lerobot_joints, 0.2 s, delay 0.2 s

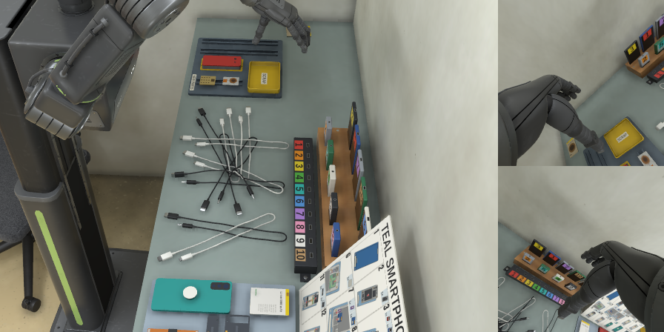R joints 143 9 -113 105 101 -67 91, 448 53 425, 0 0 -100, 100 0 0, 81, tips 13 -10 103, 18 89 104, 3 90 105, -11 90 102, -24 88 86. L joints 43 121 -36 125 104 -51 18, 377 426 371, 0 0 -100, -100 0 0, 81, tips 13 10 103, 17 -89 104, 3 -85 105, -11 -88 103, -24 -88 86. Torso joints 794. Base. Camera 492 -991 1109, -7 70 -71, 99 11 0
{"right_j1.pos": 143.2, "right_j2.pos": 9.0, "right_j3.pos": -112.8, "right_j4.pos": 105.1, "right_j5.pos": 101.2, "right_j6.pos": -66.9, "right_j7.pos": 90.7, "right_grip.pos": 100, "right_thumb_x.pos": 12.5, "right_thumb_y.pos": -10.3, "right_thumb_z.pos": 103.3, "right_index_x.pos": 17.8, "right_index_y.pos": 89.0, "right_index_z.pos": 104.3, "right_middle_x.pos": 3.3, "right_middle_y.pos": 89.6, "right_middle_z.pos": 105.3, "right_ring_x.pos": -10.6, "right_ring_y.pos": 89.9, "right_ring_z.pos": 102.2, "right_little_x.pos": -23.7, "right_little_y.pos": 87.8, "right_little_z.pos": 85.8, "left_j1.pos": 42.9, "left_j2.pos": 121.1, "left_j3.pos": -35.8, "left_j4.pos": 124.9, "left_j5.pos": 103.8, "left_j6.pos": -50.6, "left_j7.pos": 18.2, "left_grip.pos": 100, "left_thumb_x.pos": 12.6, "left_thumb_y.pos": 10.3, "left_thumb_z.pos": 103.3, "left_index_x.pos": 17.2, "left_index_y.pos": -89.1, "left_index_z.pos": 104.2, "left_middle_x.pos": 3.4, "left_middle_y.pos": -85.1, "left_middle_z.pos": 105.3, "left_ring_x.pos": -10.5, "left_ring_y.pos": -88.4, "left_ring_z.pos": 102.6, "left_little_x.pos": -23.7, "left_little_y.pos": -87.7, "left_little_z.pos": 85.8, "t1.pos": 794.2, "forward.pos": 0.0, "left.pos": 0.0, "turn_left.pos": 0.0}

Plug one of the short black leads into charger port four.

{"right_j1.pos": 143.2, "right_j2.pos": 9.1, "right_j3.pos": -112.8, "right_j4.pos": 105.2, "right_j5.pos": 101.2, "right_j6.pos": -66.9, "right_j7.pos": 90.7, "right_grip.pos": 100, "right_thumb_x.pos": 12.5, "right_thumb_y.pos": -10.3, "right_thumb_z.pos": 103.3, "right_index_x.pos": 17.8, "right_index_y.pos": 89.0, "right_index_z.pos": 104.3, "right_middle_x.pos": 3.3, "right_middle_y.pos": 89.6, "right_middle_z.pos": 105.3, "right_ring_x.pos": -10.6, "right_ring_y.pos": 89.9, "right_ring_z.pos": 102.2, "right_little_x.pos": -23.7, "right_little_y.pos": 87.8, "right_little_z.pos": 85.8, "left_j1.pos": 42.9, "left_j2.pos": 121.2, "left_j3.pos": -35.8, "left_j4.pos": 125.0, "left_j5.pos": 103.8, "left_j6.pos": -50.6, "left_j7.pos": 18.3, "left_grip.pos": 74, "left_thumb_x.pos": 12.6, "left_thumb_y.pos": 10.4, "left_thumb_z.pos": 103.3, "left_index_x.pos": 13.1, "left_index_y.pos": -89.1, "left_index_z.pos": 104.2, "left_middle_x.pos": 5.0, "left_middle_y.pos": -36.6, "left_middle_z.pos": 65.8, "left_ring_x.pos": -8.6, "left_ring_y.pos": -32.9, "left_ring_z.pos": 58.7, "left_little_x.pos": -17.7, "left_little_y.pos": -32.4, "left_little_z.pos": 52.2, "t1.pos": 794.2, "forward.pos": -0.1, "left.pos": -0.2, "turn_left.pos": 0.0}
